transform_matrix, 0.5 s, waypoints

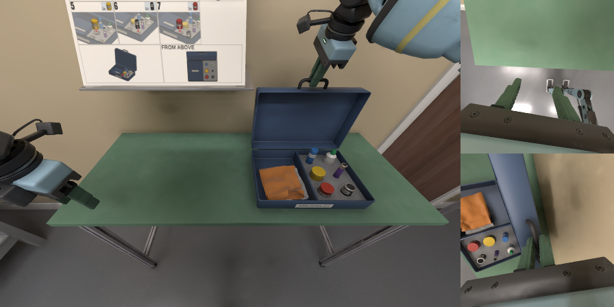R 702 -249 294, 32 1 -95, 95 0 32, 10. L 387 333 151, 8 -3 -100, -17 -98 1, 60. Base. Head 0 44. Camera 218 0 456, 72 0 -69, 0 -100 0
right matrix: 0.000 0.949 0.317 0.702 1.000 -0.002 0.005 -0.249 0.005 0.316 -0.949 0.294; gripper: 0.010
left matrix: 0.981 -0.173 0.083 0.387 -0.172 -0.985 -0.027 0.333 0.087 0.013 -0.996 0.151; gripper: 0.060
base: 0.000 0.000 0.000
head: 0.002 0.768

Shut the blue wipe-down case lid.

right matrix: -0.008 0.943 0.334 0.597 1.000 0.008 0.002 -0.249 -0.001 0.334 -0.943 0.286; gripper: 0.000
left matrix: 0.981 -0.173 0.083 0.387 -0.171 -0.985 -0.027 0.333 0.087 0.012 -0.996 0.151
